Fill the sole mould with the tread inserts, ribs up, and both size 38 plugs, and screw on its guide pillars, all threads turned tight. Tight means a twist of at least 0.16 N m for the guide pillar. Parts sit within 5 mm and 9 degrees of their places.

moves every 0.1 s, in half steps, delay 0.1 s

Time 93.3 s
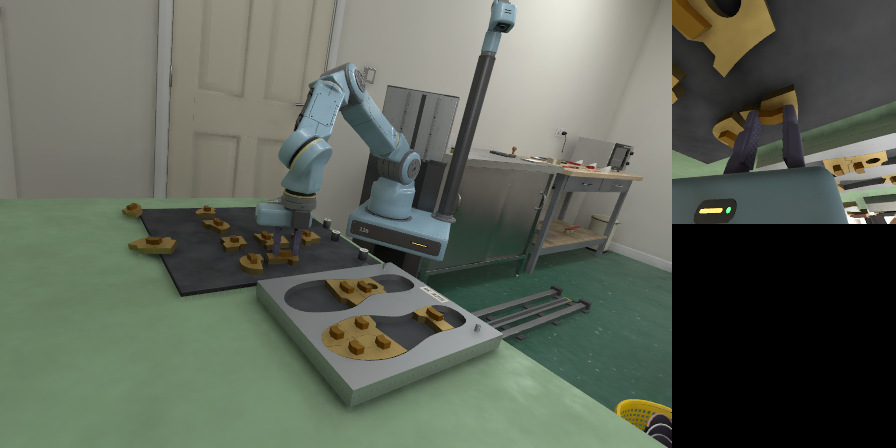C518 R490580428500600500596500529025e503496500

R551456477500536500500
R567466470500546500500
R569480470500550500500
R571490468500552500500
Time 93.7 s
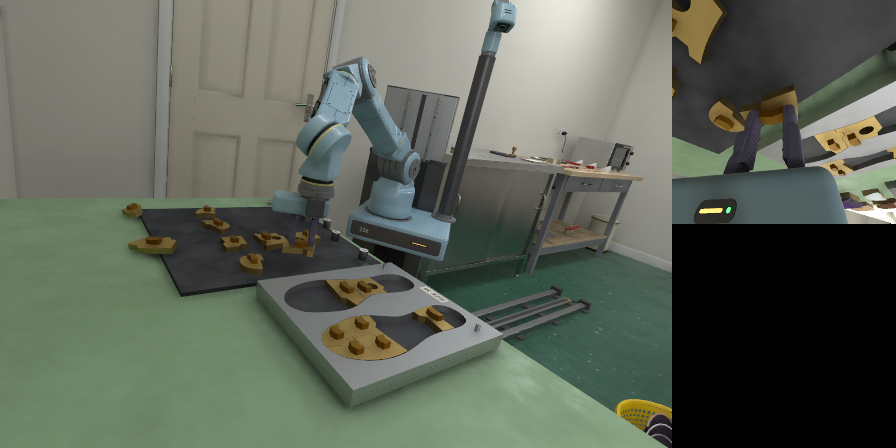C518 R499572423500600500600500506025e510491498

R573492466500552500500
R571494468500552500500e543504471
R573496468500554500500e543506471
R571502468500552500500
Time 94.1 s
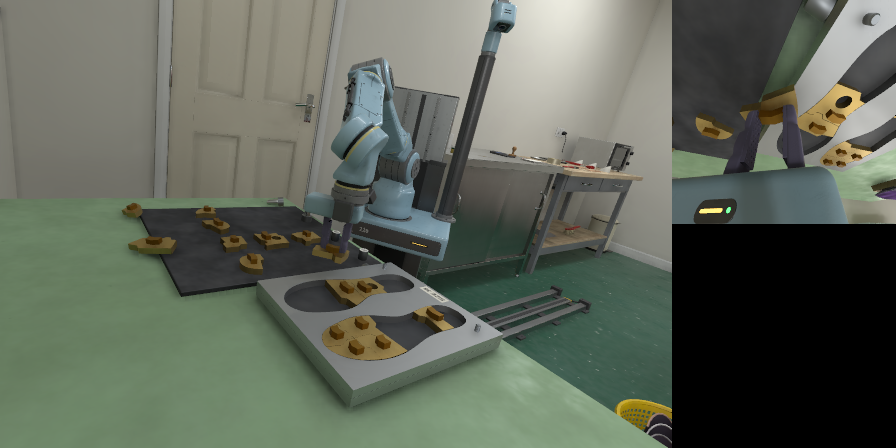C518 R513570417500600500596500472025e521490492

R573502466500552500500
R573506468502554498500
R569508470500552500500
R555510475500540500500
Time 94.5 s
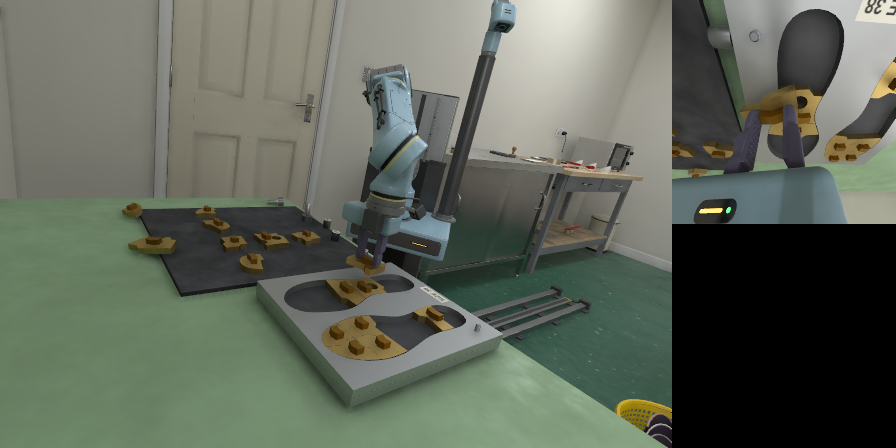C518 R530571409500600500574500433025e532493486

R536510483500526500500
R516508492500514500500
R506502498
hold
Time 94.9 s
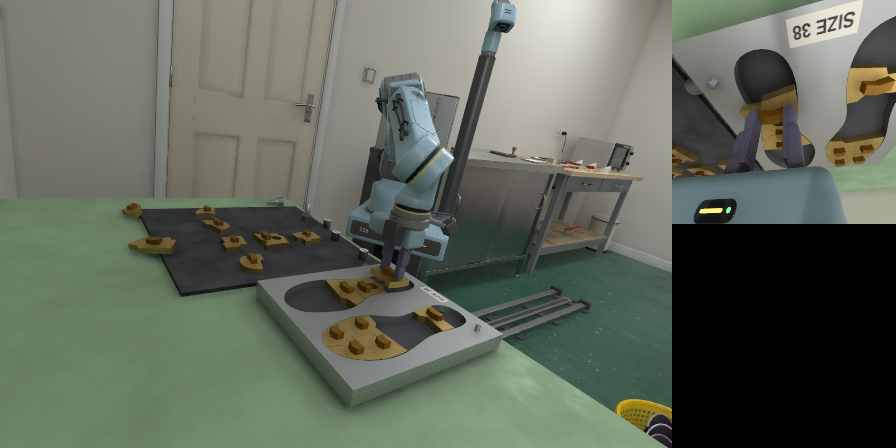C518 R539574405500600500557500418025e538496482

hold
hold
R500502500
R500508500500500502500
R500510500
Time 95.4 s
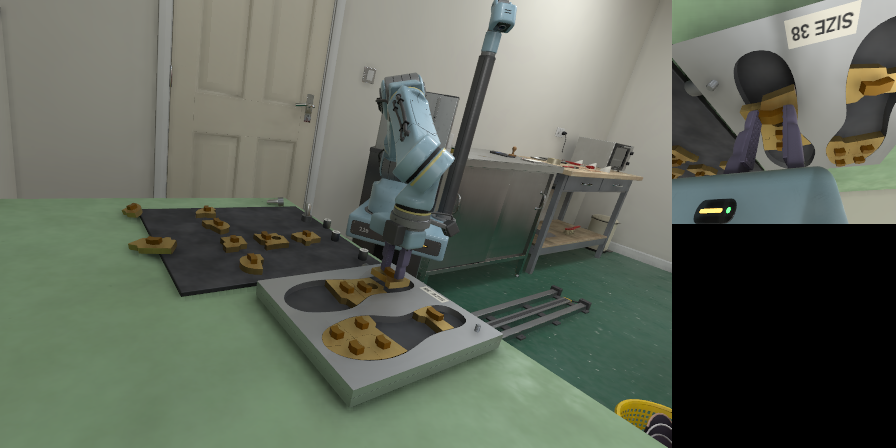C518 R539574405500600500557500418025e538496482

R500508500
R500508500
R500508500
R500508500
